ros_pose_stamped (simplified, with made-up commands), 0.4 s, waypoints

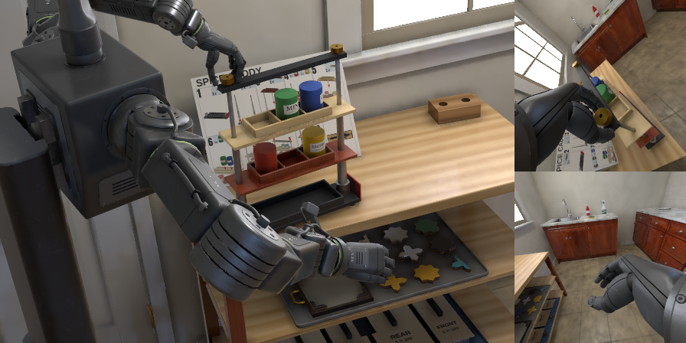R 371 -330 303, 46 54 -71, 77 -64 0, 24, tips 13 21 104, 18 58 106, 3 58 105, -11 58 103, -23 60 91. L 439 251 420, -2 0 -100, -98 19 2, 37, tips 12 -14 105, 17 -65 105, 4 -64 105, -11 -65 102, -23 -66 92. Base. Camera -359 -1280 1234, 41 74 -52, 84 -53 -9
right_pose: {position: {x: 0.3707, y: -0.3297, z: 0.3027}, orientation: {x: -0.838, y: -0.390, z: -0.347, w: 0.160}}
right_gripper: {position: 0.0239}
right_thumb: {thumb_x: 0.0127, thumb_y: 0.0212, thumb_z: 0.1044}
right_index: {index_x: 0.0178, index_y: 0.0576, index_z: 0.1056}
right_middle: {middle_x: 0.0030, middle_y: 0.0577, middle_z: 0.1051}
right_ring: {ring_x: -0.0108, ring_y: 0.0579, ring_z: 0.1025}
right_little: {little_x: -0.0230, little_y: 0.0596, little_z: 0.0915}
left_pose: {position: {x: 0.4386, y: 0.2513, z: 0.4201}, orientation: {x: 0.638, y: -0.770, z: -0.008, w: 0.006}}
left_gripper: {position: 0.0374}
left_thumb: {thumb_x: 0.0122, thumb_y: -0.0145, thumb_z: 0.1047}
left_index: {index_x: 0.0172, index_y: -0.0646, index_z: 0.1050}
left_middle: {middle_x: 0.0036, middle_y: -0.0643, middle_z: 0.1050}
left_ring: {ring_x: -0.0109, ring_y: -0.0649, ring_z: 0.1025}
left_little: {little_x: -0.0231, little_y: -0.0658, little_z: 0.0920}
base: {forward: 0.0000, left: 0.0000, turn_left: 0.000}

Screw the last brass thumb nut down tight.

right_pose: {position: {x: 0.3709, y: -0.3303, z: 0.3024}, orientation: {x: -0.838, y: -0.390, z: -0.347, w: 0.160}}
left_pose: {position: {x: 0.4408, y: 0.2502, z: 0.4216}, orientation: {x: 0.775, y: -0.632, z: -0.002, w: 0.001}}
left_gripper: {position: 0.0366}
left_thumb: {thumb_x: 0.0121, thumb_y: -0.0148, thumb_z: 0.1047}
left_index: {index_x: 0.0172, index_y: -0.0641, index_z: 0.1050}
left_middle: {middle_x: 0.0036, middle_y: -0.0644, middle_z: 0.1049}
left_ring: {ring_x: -0.0109, ring_y: -0.0641, ring_z: 0.1024}
left_little: {little_x: -0.0231, little_y: -0.0656, little_z: 0.0920}
